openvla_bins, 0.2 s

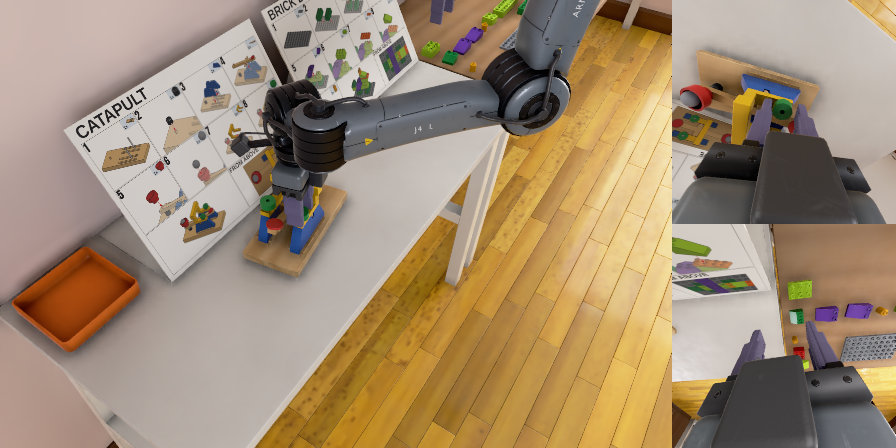R 257 -514 1353, -1 68 74, 49 -64 59, 60. L -61 -23 947, -1 68 73, -31 70 -65, 34. Base. Camera 782, 1 -68 -73

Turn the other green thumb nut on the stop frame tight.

128 128 128 128 128 128 163 127 117 116 128 99 97 93 128 128 128
